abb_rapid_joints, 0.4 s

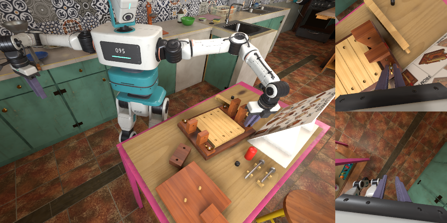R joints 86 85 -71 121 -82 103 52, 340 -390 176, 0 0 -100, -26 -96 0, 30. L joints 62 109 -81 82 99 -86 -8, 172 680 71, -20 -6 -98, -34 94 1, 16. Torso joints 384. Base. Camera 827 400 678, -71 -17 -68, -24 97 1
T_ROB_R: MoveAbsJ [86.3,85.3,-70.8,120.9,-82.1,103.2,51.8], vmax, fine, tool0;
T_ROB_R: g_MoveTo 29.8;
T_ROB_L: MoveAbsJ [62.4,109.1,-80.8,81.8,98.9,-86.5,-7.9], vmax, fine, tool0;
T_ROB_L: g_MoveTo 15.8;
Set_torso [384.2];
Set_base [0.0,0.0,0.0];

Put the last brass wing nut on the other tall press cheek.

T_ROB_R: MoveAbsJ [86.3,85.2,-70.8,120.8,-82.1,103.2,51.8], vmax, fine, tool0;
T_ROB_L: MoveAbsJ [61.9,109.7,-80.4,85.0,96.5,-85.2,-18.9], vmax, fine, tool0;
T_ROB_L: g_MoveTo 31.8;
